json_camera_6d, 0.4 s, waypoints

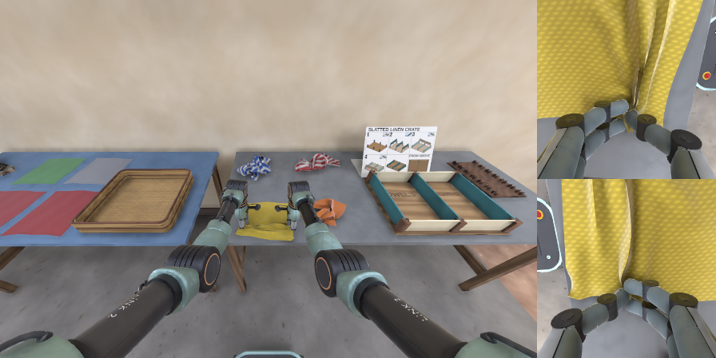R 106 214 834, -3 73 68, 0 -68 73, 0, tips 0 -5 142, 12 5 144, -12 5 144. L -115 208 838, 1 73 68, 0 68 -73, 0, tips 0 7 143, 12 -6 145, -12 -7 145. Base. Head 0 42. Camera 741, 0 -74 -67
{"right": {"position": [0.106, 0.214, 0.834], "rotation": [-1.000, -0.019, -0.022, -0.003, -0.679, 0.734], "gripper": 0.000, "thumb": [0.000, -0.005, 0.142], "index": [0.012, 0.005, 0.144], "middle": [-0.012, 0.005, 0.144]}, "left": {"position": [-0.115, 0.208, 0.838], "rotation": [1.000, -0.010, -0.008, 0.001, 0.682, -0.731], "gripper": 0.000, "thumb": [0.000, 0.007, 0.143], "index": [0.012, -0.006, 0.145], "middle": [-0.012, -0.007, 0.145]}, "base": [0.000, 0.000, 0.000], "head": [-0.001, 0.732]}

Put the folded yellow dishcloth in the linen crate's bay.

{"right": {"position": [0.107, 0.168, 0.827], "rotation": [-0.944, -0.243, -0.222, -0.004, -0.666, 0.746], "gripper": 0.000, "thumb": [0.000, 0.015, 0.129], "index": [0.012, -0.011, 0.135], "middle": [-0.012, -0.011, 0.135]}, "left": {"position": [-0.116, 0.162, 0.831], "rotation": [0.951, -0.228, -0.207, -0.002, 0.669, -0.743], "gripper": 0.000, "thumb": [0.000, -0.016, 0.129], "index": [0.012, 0.012, 0.136], "middle": [-0.012, 0.012, 0.135]}, "base": [0.000, 0.000, 0.000], "head": [-0.001, 0.732]}
